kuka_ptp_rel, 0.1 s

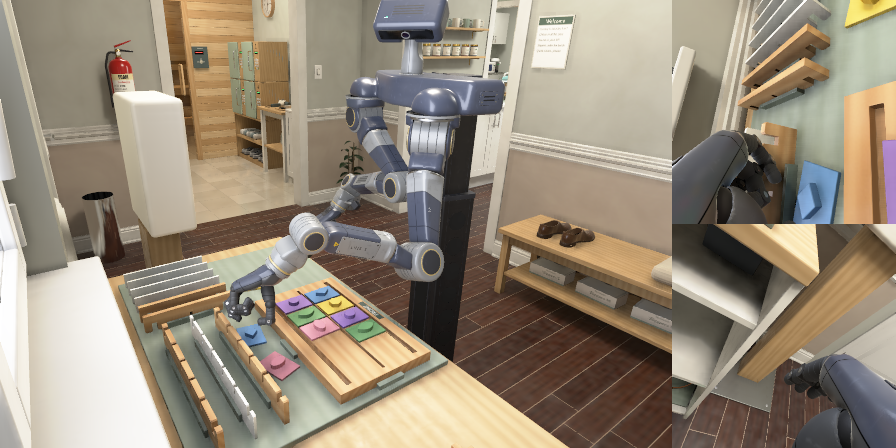R joints 84 -50 -3 122 37 -70 -94, 211 -240 786, 0 0 -100, 100 0 0, 96, tips 15 -12 123, 21 106 124, 4 106 125, -13 107 122, -28 104 102. L joints 52 32 -42 86 31 -68 -49, 570 353 905, 23 34 -91, -83 56 0, 22, tips 16 -21 106, 17 -72 108, 7 -43 74, -10 -40 66, -22 -39 60. Torso joints 623. Base. Camera 656 1145 1448, -31 -87 -37, -94 33 1

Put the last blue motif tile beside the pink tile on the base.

L: PTP_REL {A1 0.21, A2 -1.10, A3 -0.15, A4 -0.71, A5 -0.31, A6 1.38, A7 -0.87}
L: GRIP(17.3)
L: SET_thumb({thumb_x 1.0, thumb_y -4.9, thumb_z 0.1})
L: SET_index({index_x 0.1, index_y 5.1, index_z -0.1})
